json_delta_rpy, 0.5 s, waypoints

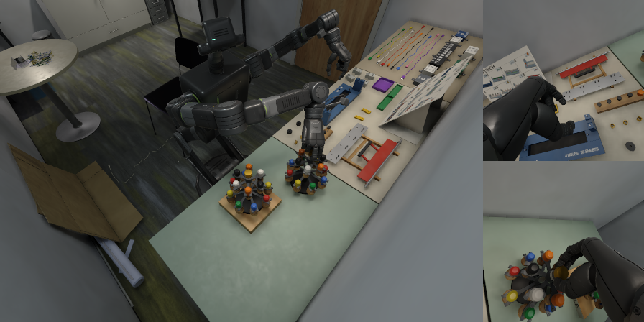R 563 7 214, -1 1 -100, 68 -74 -1, 20, tips 15 30 124, 24 63 125, 6 66 125, -10 42 57, -22 41 51. L 400 399 278, 3 -20 -98, -99 -15 0, 21, tips 15 -22 124, 15 -72 126, 6 -43 74, -10 -40 66, -21 -39 59. Base. Camera 788 -553 913, -46 40 -80, 71 70 -6

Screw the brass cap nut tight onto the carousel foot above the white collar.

{"right": {"position": {"x": -1.4, "y": -1.4, "z": 0.0}, "rotation": {"roll": -0.2, "pitch": -0.3, "yaw": 7.5}, "grip": 0.24, "thumb": {"thumb_x": 0.4, "thumb_y": -1.7, "thumb_z": -0.2}, "index": {"index_x": 0.1, "index_y": 1.3, "index_z": 0.1}, "middle": {"middle_x": 0.0, "middle_y": 1.3, "middle_z": 0.1}, "ring": {"ring_x": -0.4, "ring_y": 0.3, "ring_z": -0.2}, "little": {"little_x": 0.5, "little_y": -0.6, "little_z": 0.3}}, "left": {"position": {"x": -0.6, "y": -0.1, "z": 0.2}, "rotation": {"roll": 0.0, "pitch": -0.1, "yaw": 0.0}, "grip": 0.21, "thumb": {"thumb_x": 0.1, "thumb_y": -0.3, "thumb_z": 0.0}, "index": {"index_x": -0.1, "index_y": 0.3, "index_z": 0.0}, "middle": {"middle_x": -0.4, "middle_y": -0.1, "middle_z": -0.8}, "ring": {"ring_x": 0.0, "ring_y": 0.0, "ring_z": -0.1}, "little": {"little_x": -0.6, "little_y": -0.1, "little_z": -0.6}}, "base": {"forward": -0.2, "left": -0.1, "turn_left": 0.0}}
